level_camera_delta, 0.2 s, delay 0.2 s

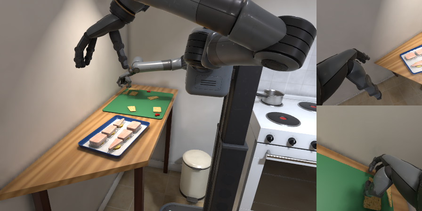R -225 523 1519, 1 100 -1, -89 1 45, 16, tips 18 24 108, 26 69 109, 6 44 75, -13 40 67. L -145 138 604, 1 100 0, 99 -1 -15, 96, tips 17 13 122, 29 -106 123, 6 -107 125, -18 -107 121. Base. Camera 603, 2 40 92, 100 -5 0

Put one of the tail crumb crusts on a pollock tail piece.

R495525578501502500500t500499500i500500500m500500499r500500500 L500500500500500500500 B500500500
